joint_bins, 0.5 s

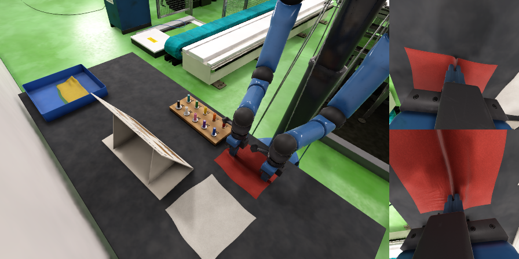R joints -26 25 74 0 -98 -69, 540 7 16, 1 0 -100, 100 9 1, 4. L joints -5 15 90 0 -104 100, 525 179 16, 1 0 -100, 100 9 1, 4. Torso joints 725. Base. Camera 1040 310 786, -43 -50 -75, -78 62 3

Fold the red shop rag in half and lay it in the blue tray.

126 121 166 122 114 129 0 126 123 161 124 117 129 0 128 128 128 128
